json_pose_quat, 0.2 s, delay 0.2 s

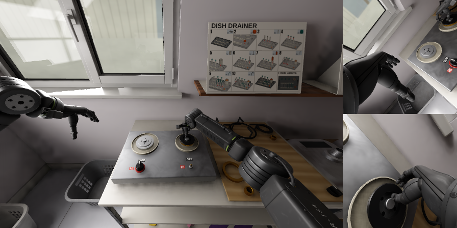R 657 58 879, -6 -6 -100, 92 38 -8, 26, tips 13 20 104, 20 59 105, 6 58 105, -8 34 55, -18 33 50. L 387 417 1086, 0 0 -100, -100 0 0, 81, tips 13 10 103, 18 -89 104, 3 -90 105, -11 -90 102, -24 -88 86. Base. Camera 140 23 1375, 80 19 -56, 23 -97 0
{"right": {"position": [0.657, 0.058, 0.879], "rotation": [0.009, -0.554, -0.832, 0.041], "gripper": 0.026, "thumb": [0.013, 0.020, 0.104], "index": [0.020, 0.059, 0.105], "middle": [0.006, 0.058, 0.105], "ring": [-0.008, 0.034, 0.055], "little": [-0.018, 0.033, 0.050]}, "left": {"position": [0.387, 0.417, 1.086], "rotation": [0.002, 0.707, -0.707, 0.000], "gripper": 0.081, "thumb": [0.013, 0.010, 0.103], "index": [0.018, -0.089, 0.104], "middle": [0.003, -0.090, 0.105], "ring": [-0.011, -0.090, 0.102], "little": [-0.024, -0.088, 0.086]}, "base": [0.000, 0.000, 0.000]}

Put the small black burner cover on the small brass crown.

{"right": {"position": [0.653, 0.046, 0.909], "rotation": [0.009, -0.550, -0.834, 0.041], "gripper": 0.027, "thumb": [0.013, 0.020, 0.105]}, "left": {"rotation": [0.001, 0.707, -0.707, 0.000]}}
